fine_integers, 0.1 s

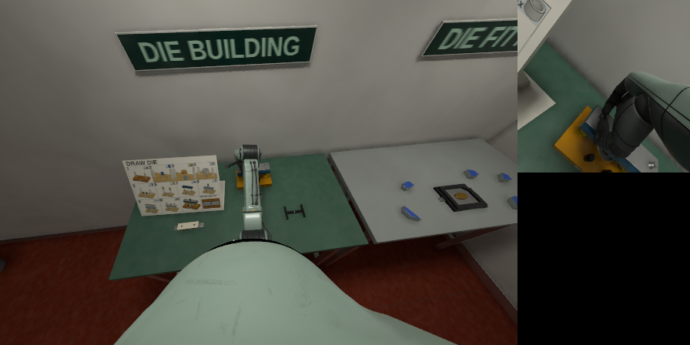R 711 27 115, 0 1 -100, 98 22 0, 3, tips 22 39 129, 24 70 132, 8 53 79, -13 50 70. Base. Head -6 52. Camera 105 -8 846, 61 -6 -79, -10 -99 0
71075,2684,11509,-19620,-24493,-76,333,2185,3902,12875,2404,6994,13159,838,5294,7878,-1348,5021,7040,0,0,0,-1013,9087

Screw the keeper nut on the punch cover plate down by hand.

71082,2692,11484,-19640,-24473,-86,0,2366,5452,12076,2702,5294,12158,839,5250,7904,-1347,5076,6991,3,1,0,-1013,9087
